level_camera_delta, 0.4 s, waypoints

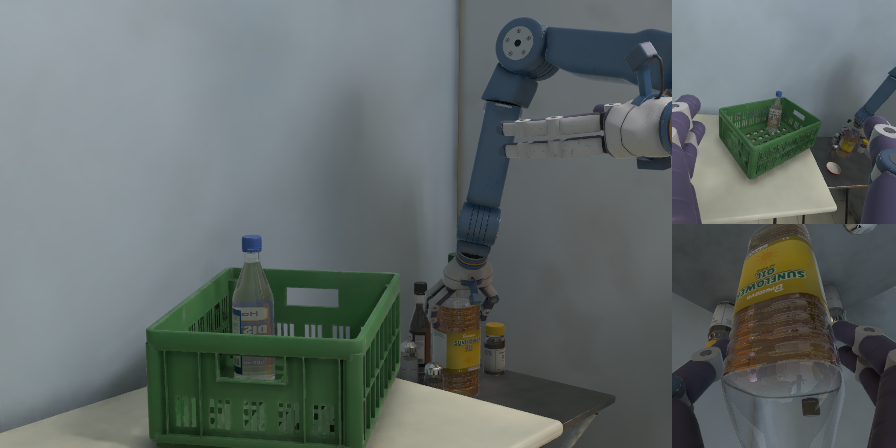R 231 558 2033, -9 86 51, -99 0 -17, 79, tips 0 -48 146, 12 45 147, -12 51 147. L 239 113 1174, -60 6 80, 79 -14 60, 126, tips 0 75 145, 12 -74 147, -12 -74 147. Camera 716, 0 18 98, 100 1 0

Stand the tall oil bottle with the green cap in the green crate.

R500500500500500500482t500523497i500480497m500478498 L500500500500500500500
